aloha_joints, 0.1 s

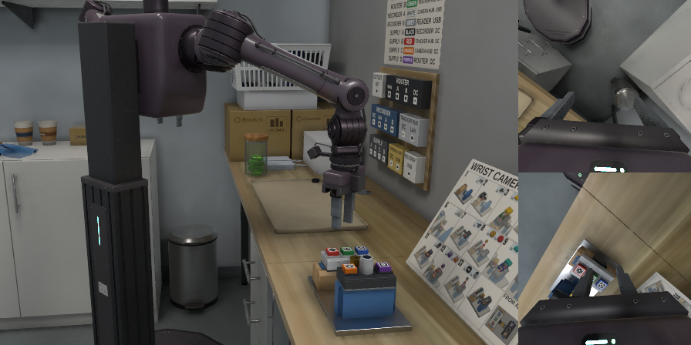R joints 80 134 -106 101 -66 2 144, 84 -618 894, 0 0 -100, 100 6 0, 42. L joints -30 116 12 108 -64 15 121, 410 421 975, 0 0 -100, 0 100 0, 110. Torso joints 766. Base. Camera -873 -1238 1284, 72 66 -24, 68 -74 0
[-0.520, 2.020, 0.207, 1.889, -1.113, 0.260, 2.113, 1.00, 1.402, 2.333, -1.856, 1.771, -1.150, 0.037, 2.510, 0.38, 0.766, 0.000, 0.000, 0.000]

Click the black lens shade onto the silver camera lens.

[-0.519, 2.019, 0.206, 1.889, -1.114, 0.260, 2.113, 1.00, 1.382, 2.320, -1.853, 1.837, -1.128, 0.023, 2.419, 0.38, 0.766, 0.000, 0.000, 0.000]
